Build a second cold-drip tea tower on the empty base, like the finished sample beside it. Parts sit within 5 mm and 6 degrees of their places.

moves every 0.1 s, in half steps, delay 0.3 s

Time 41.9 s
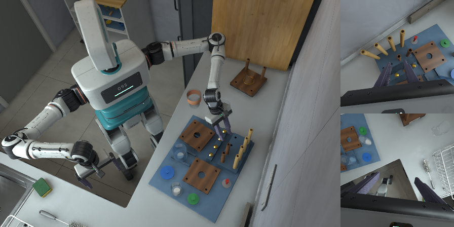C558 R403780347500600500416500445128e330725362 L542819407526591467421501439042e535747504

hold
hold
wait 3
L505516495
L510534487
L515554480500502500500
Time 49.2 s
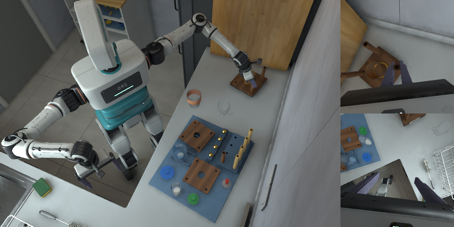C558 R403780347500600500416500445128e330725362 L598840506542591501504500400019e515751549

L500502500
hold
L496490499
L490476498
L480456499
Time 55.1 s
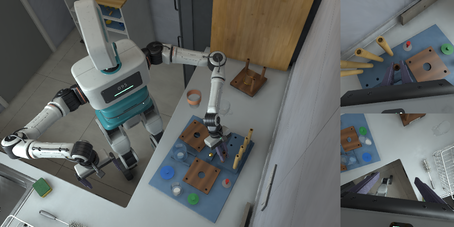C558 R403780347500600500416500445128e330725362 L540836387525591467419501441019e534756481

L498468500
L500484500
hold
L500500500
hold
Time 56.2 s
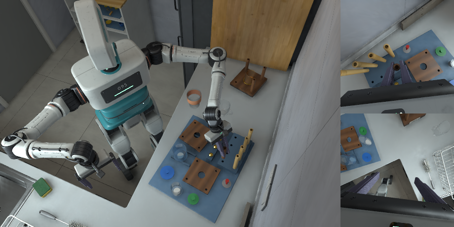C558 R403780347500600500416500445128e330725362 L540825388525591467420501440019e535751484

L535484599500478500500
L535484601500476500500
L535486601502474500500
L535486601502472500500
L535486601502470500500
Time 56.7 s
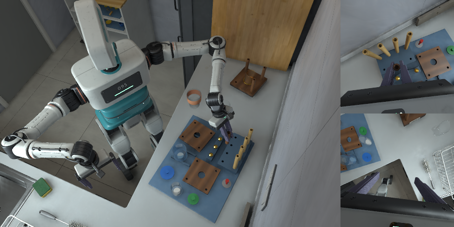C558 R403780347500600500416500445128e330725362 L548821410530591470430500429019e536750504

L535488601502468500500
L532490602500468500500
L532494604500468500500
L532494604502468500500
L530496604502468500500e460506560
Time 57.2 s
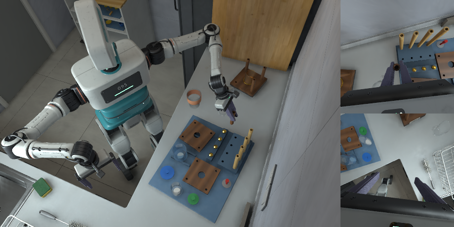C558 R403780347500600500416500445128e330725362 L557817438537591480451500413019e530749526

L526498603500468500500e456510560
Re502504498 L526500603500468500500e455510556
L524502605502470500500e453506551
L524508605502470500500e454504545
L522512607502470500500
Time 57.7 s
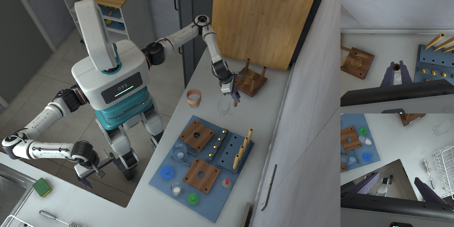C558 R403780347500600500416500445128e330726362 L565816467541591491480500402019e519750545

L520514606500472500500
L518516604500474498500
L516522602500476498500e455506529
L517528600500478500500e460508524
L515536596500480500500e464502521
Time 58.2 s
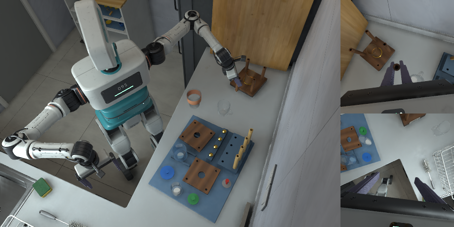C558 R403780347500600500416500445128e330726361 L572818496541591503508500400019e505751558

L513542585502484500500e473498516
Re500496502 L509542558502488500500e487504508
L505538531500492500500
L502524511
L500510502
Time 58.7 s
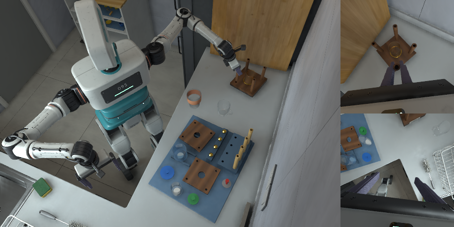C558 R403780347500600500416500445128e330726361 L576827522540591512528500404019e494752565

hold
L500500500
hold
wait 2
L500510500
L500520500
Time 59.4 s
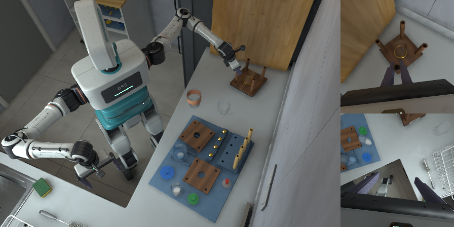C558 R403780347500600500416500445128e330725362 L576832527540591513531500405019e494752565

L500524500
L500524500
L498524498
L500522500e502510498
L500512500e500506500
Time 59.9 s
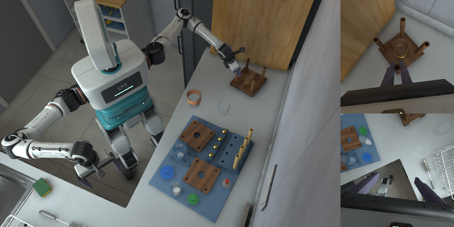C558 R403780347500600500416500445128e330725362 L576836527540591513531500405019e495752565

Le500502500
hold
hold
L500504502500500502517
hold
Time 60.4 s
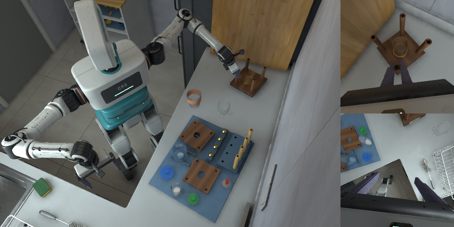C558 R403780347500600500416500445128e330725362 L576840526540591513531500405019e496753564

hold
L498502500500500500500
L498496498
L492482497
L486466496
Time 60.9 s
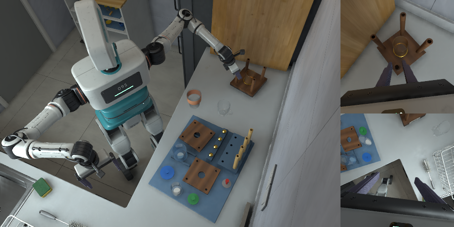C558 R403780347500600500416500445128e330725362 L576840527539591513531500405036e496753564

L477444492
L468426487500500500540e471496514
L461428476500502502540e478496511
L460444457499504504540e493494505
L458466433499508504540e518498491
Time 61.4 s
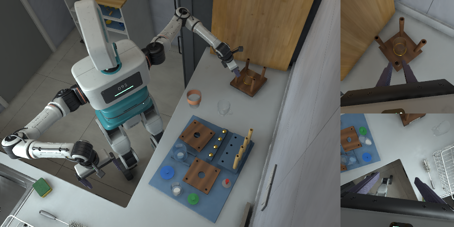C558 R403780347500600500416500445128e330725362 L572831525540591513531500405036e493752566

L458480408499510506526e539500482
L457494400499512508500e555500470
L458504396499514508500e560498467
L460508396499516508500e566500456
L457510398498516510500e566500452
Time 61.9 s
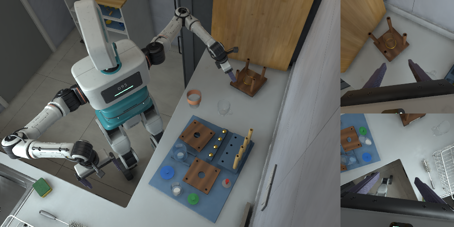C558 R403780347500600500416500445128e330725362 L561819508537592509524500403080e494751565

L460512396496516510500e568496442
L460514396498518510500e567496434
L460514396498518510500e567498426
L462514397498518510500
L460516396498518510500
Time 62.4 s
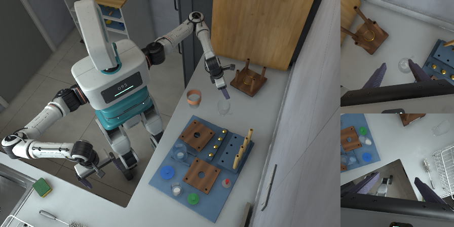C558 R403780347500600500416500445128e330725362 L549822479531595503510500400080e512751552

L460516396498520510500
L459516398498520510500
L461516399501518508500
L461516399501518508500
L459516398501520508500e520498398
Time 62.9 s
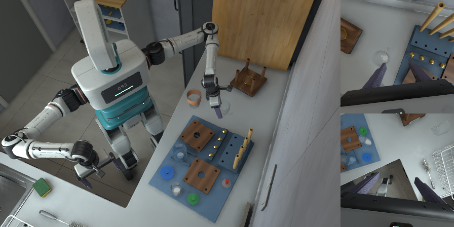C558 R403780347500600500416500445128e330725362 L538826451522597499492500400080e529750529

L459516400499520508500e512498401
L459516400499518506500e504502399
L461514399501516506500
L459514398501516506500
L459516400501516506500
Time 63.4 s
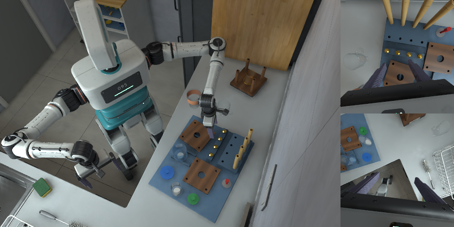C558 R403780347500600500416500445128e330725362 L527830423514599497474500403080e536750500

L459516400501516506500
L459516400499516504500
L459516402499514504500
L457518402499512504500
L457520402499512504500
